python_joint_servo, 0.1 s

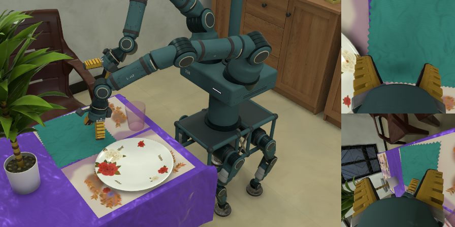R joints -12 37 -4 112 51 -38 36, 667 -159 205, 81 -21 -56, -57 1 -82, 85. L joints -11 78 4 45 -33 48 24, 767 -2 51, 29 -3 -96, -9 -100 0, 81. Torso joints 11. Camera 1327 1264 1109, -49 -65 -58, -80 60 0
right.servo_j([-0.206, 0.642, -0.077, 1.955, 0.886, -0.660, 0.631])
right.gripper.move(0.085)
left.servo_j([-0.199, 1.355, 0.063, 0.789, -0.582, 0.842, 0.424])
left.gripper.move(0.081)
torso.move(0.011)

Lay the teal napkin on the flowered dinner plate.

right.servo_j([-0.206, 0.643, -0.077, 1.954, 0.886, -0.660, 0.631])
left.servo_j([-0.195, 1.372, 0.063, 0.773, -0.581, 0.838, 0.420])
